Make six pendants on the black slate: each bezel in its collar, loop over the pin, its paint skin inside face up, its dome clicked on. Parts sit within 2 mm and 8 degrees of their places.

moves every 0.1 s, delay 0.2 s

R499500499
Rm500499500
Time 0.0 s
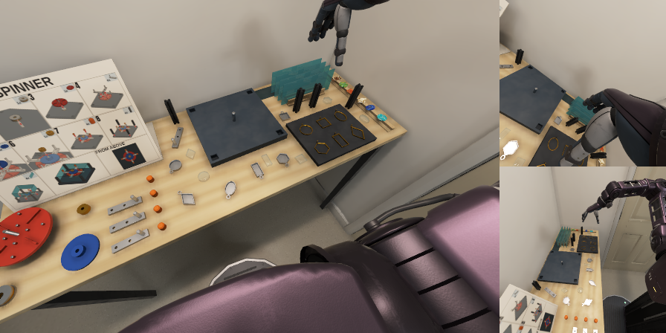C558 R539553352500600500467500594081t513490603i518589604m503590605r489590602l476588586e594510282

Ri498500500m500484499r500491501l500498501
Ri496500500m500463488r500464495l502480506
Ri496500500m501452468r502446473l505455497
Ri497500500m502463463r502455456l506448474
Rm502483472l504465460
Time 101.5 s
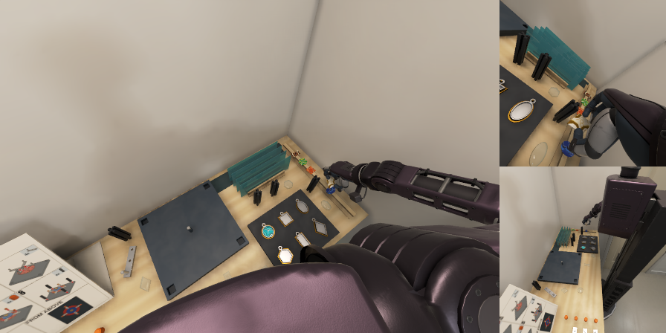C558 R569649323500600500445500583013t515521591i515556592m505537555r492535549l482535544e613565261

R492518472500472499500m500500501r499500501l500500501e498514492
R491518470500471500500m500500502e496525482
R489519468500469501500
R489520467500468501500
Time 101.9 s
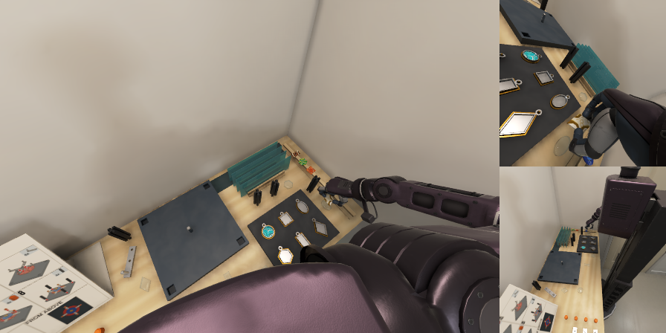C558 R567656311501600500417501556013t515521591i514557592m505537555r492535549l482534545e613567259

R490521470500469500500
R491520474500473500500
R493518480500479500500
R496514486500486500500
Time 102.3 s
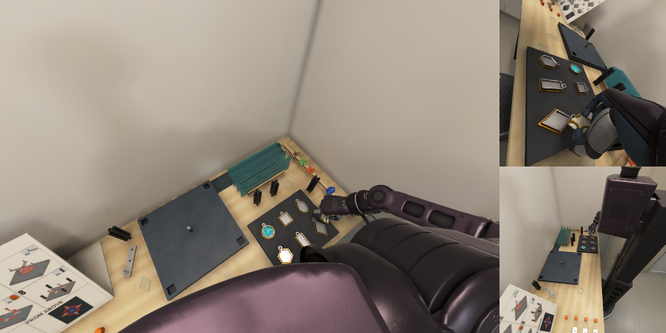C558 R563665299500600500401500517013t515521591i514557592m505537557r491535550l482534545e610577254

R498507493500493500500
hold
hold
R499500500
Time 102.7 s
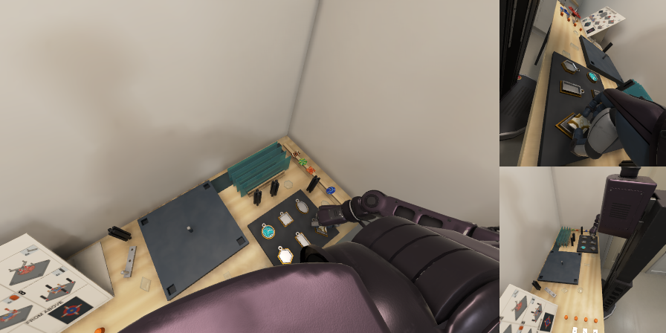C558 R562669294500600500400500500013t515521591i514557592m505537557r491535550l482534545e608582253

R499503499500498499500i501496498
R499505498500496499500t499504498i501495498m500500499
R499506498r500500499
R499505499l501500499
R499504500m500500499
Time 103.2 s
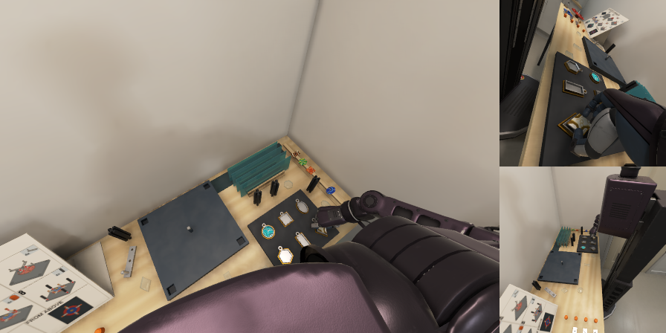C558 R562671294500600500400500497013t514521591i514556592m505537556r491535550l482534545e608583254

Rt500503499i500496499
Rt500501500i500499500l500500501
Rt500499500i500501500m500500501
Rt500497500i500504500
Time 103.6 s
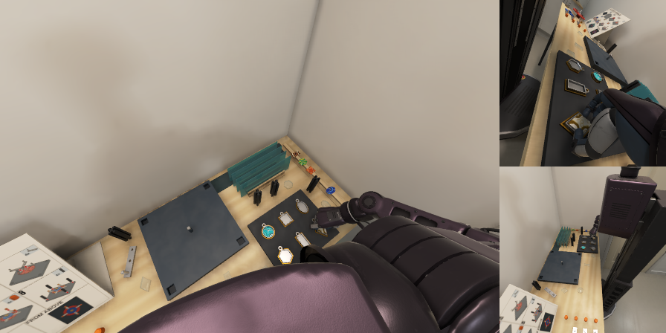C558 R562672293500600500400500496013t514521591i514556592m505537555r491535549l482534545e607584254

Rt500496500i500505500
hold
Rr500500501
Rm500500503r500499502l500500501
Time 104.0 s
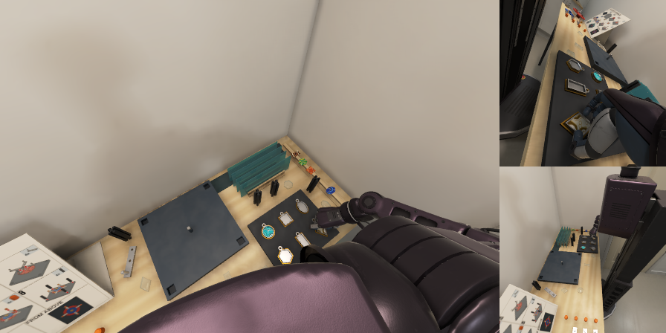C558 R562672293500600500400500496016t514519591i514559592m505537556r491535549l482534545e607584254

R499498500m500500504r500498503
R498491501m500500505r500499503l500500501
R498484503r500499503l501498503
R499482505m500500502
R499485506i499500500r500500502
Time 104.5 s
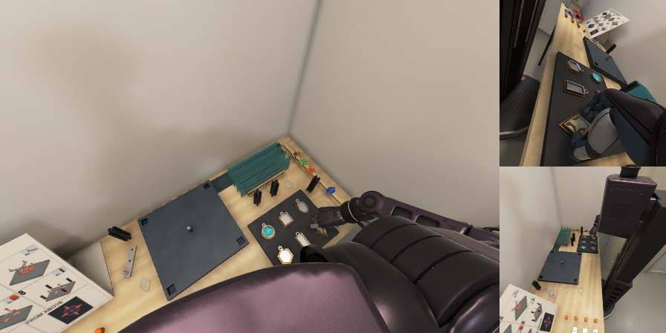C558 R562670294500600500400500496019t514517591i514561592m505537561r491534552l481534547e608583254

R499491504l500500501
Rl500500501e501497504
Rr500500501
hold
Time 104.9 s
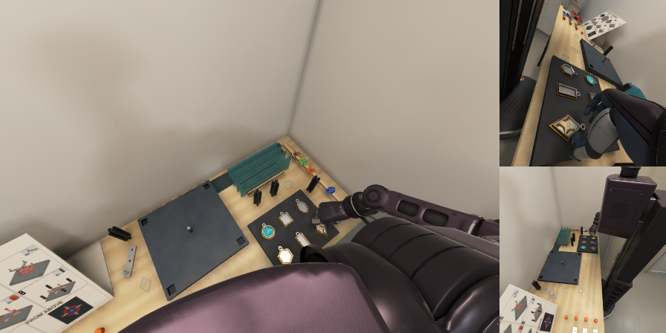C558 R562665295500600500400500496019t514517591i514561592m505537562r491533555l482533549e610578255

hold
R510500504500507500500t500501500
R522500509500515500500
R534499516500524500500
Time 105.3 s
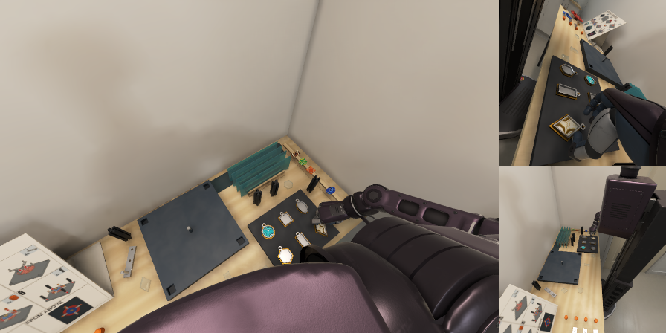C558 R562665295500600500400500497019t514517591i514561592m505537562r491533555l482533550e610578256

R538499521500529500500
R536499527500532500500e500501491
R528500532500533500500
R516500541500533499500
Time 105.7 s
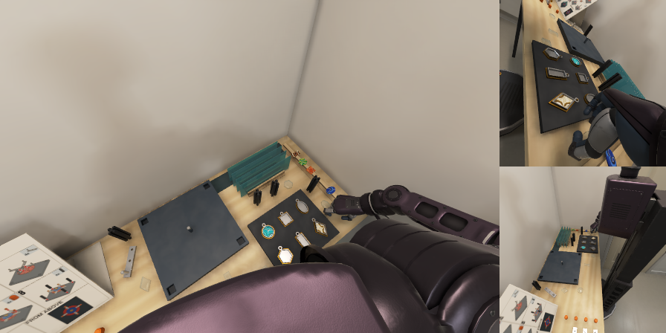C558 R574665301500600500403500525019t514518591i514561592m505537562r491533555l482533550e610578250

R504501546500532499500
R497504548500531499500
R497507543500528499500
R500509532501522499500
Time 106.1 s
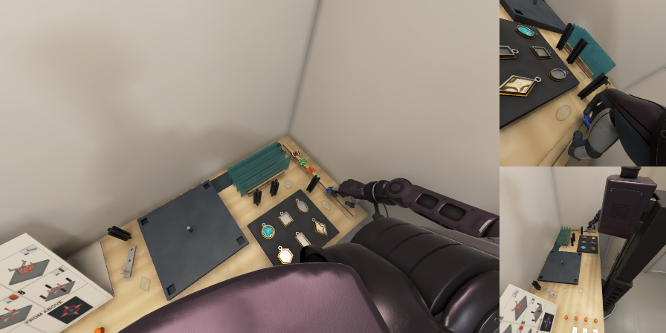C558 R582665316500600499424500565019t514518591i514561592m505537562r491533555l482533550e610577254

R503510520501515500500e495498523
R502507509501508500500e496503512
R500503503500503500500
hold
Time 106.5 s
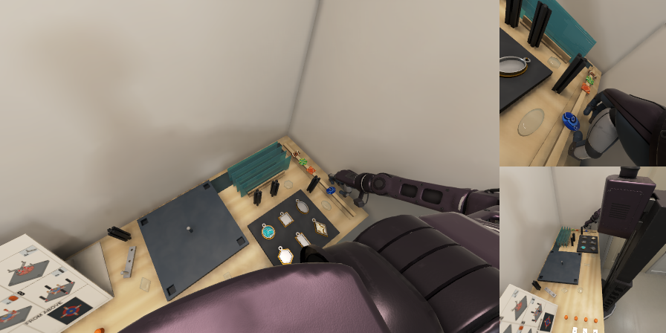C558 R582669330500600500449500586019t514518591i514561592m505537562r491533555l482533550e609575268

hold
hold
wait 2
R497499499
hold
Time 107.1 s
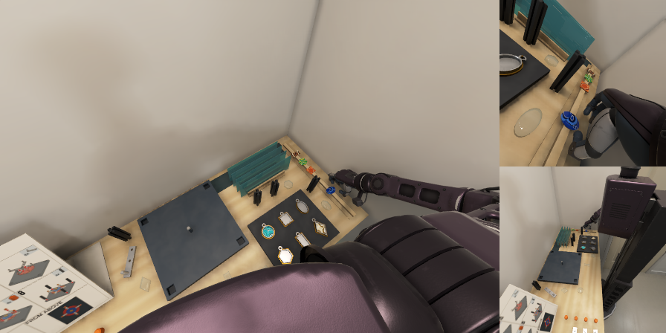C558 R583669330500600500450500587019t514518591i514561592m505537562r491533555l482533550e608576269

hold
hold
R494506500500499500500
R490512500500498500500
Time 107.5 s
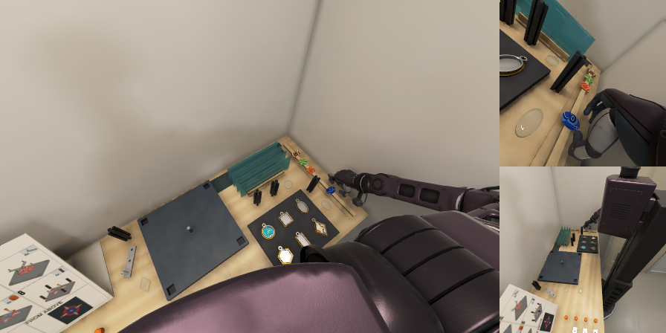C558 R582669330500600500450500587019t514518591i514561592m505537562r491533555l482533550e608575270

R489515500500498500500
R492512500
R495507499500499500500
hold
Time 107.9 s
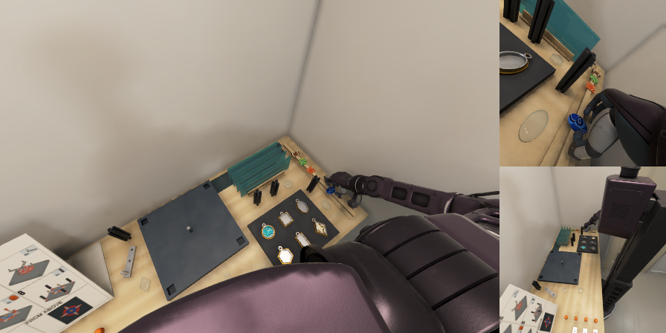C558 R580674330500600500448500586019t514518591i514561592m505537562r491533555l482533550e606580269

hold
Rt501505500i501495500
hold
Ri500495500
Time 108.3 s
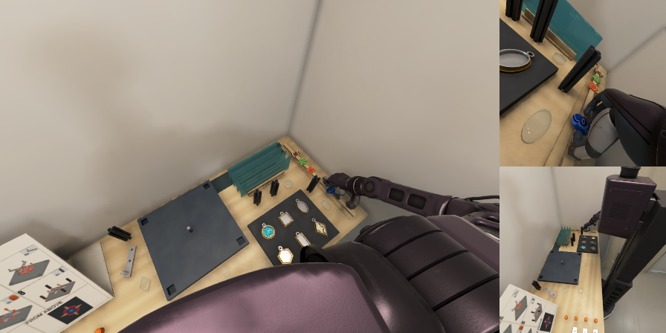C558 R579675330499600500448500585018t514518591i514561592m505537562r491533555l482533550e606583268

Ri500495500
Rt499499499i500498499
Rt500501498i501496498m500500498r500501498l501501498
Rt500502498m500500497r500500497
